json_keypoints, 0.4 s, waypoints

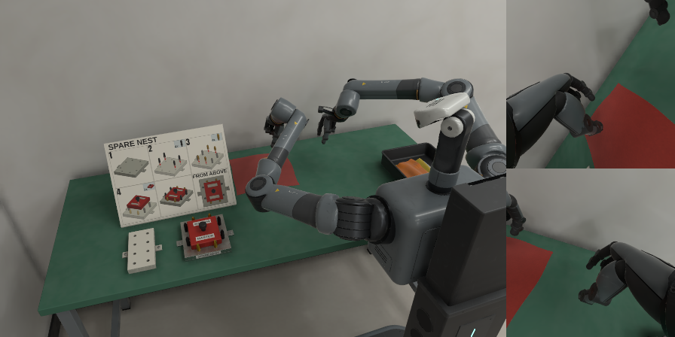R 675 19 951, 4 26 -97, 96 -29 -4, 29, tips 16 15 124, 26 77 125, 6 44 75, -13 40 67. L 727 214 951, 11 24 -97, -96 28 -4, 29, tips 17 -15 124, 26 -77 125, 6 -44 75, -13 -40 66. Base. Camera -575 647 1778, 79 -21 -58, -29 -95 -6
{"right": {"points": [669.9, -11.7, 1066.6, 651.3, 26.4, 951.7, 698.3, 12.1, 949.9], "thumb": [16.4, 15.0, 123.9], "index": [26.3, 77.4, 125.1], "middle": [5.6, 43.8, 74.7], "ring": [-13.1, 40.2, 67.1]}, "left": {"points": [714.0, 185.9, 1067.2, 703.7, 221.3, 950.4, 750.7, 207.6, 952.3], "thumb": [16.8, -15.2, 123.9], "index": [26.3, -77.3, 124.8], "middle": [5.6, -44.0, 74.6], "ring": [-13.1, -40.3, 66.3]}, "base": [0.0, 0.0, 0.000]}

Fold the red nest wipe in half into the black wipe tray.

{"right": {"points": [668.8, -11.7, 1067.0, 651.3, 26.1, 951.9, 697.6, 11.6, 950.3], "thumb": [16.5, 15.1, 124.0], "index": [25.9, 77.1, 125.0], "middle": [5.6, 43.9, 74.6], "ring": [-13.3, 40.2, 67.2]}, "left": {"points": [714.1, 184.2, 1067.2, 704.2, 220.2, 950.6, 751.2, 206.2, 952.6], "thumb": [16.9, -14.9, 123.9], "index": [26.0, -77.4, 125.3], "middle": [5.6, -43.7, 74.4], "ring": [-13.5, -40.2, 66.4]}, "base": [13.5, 1.0, 0.152]}
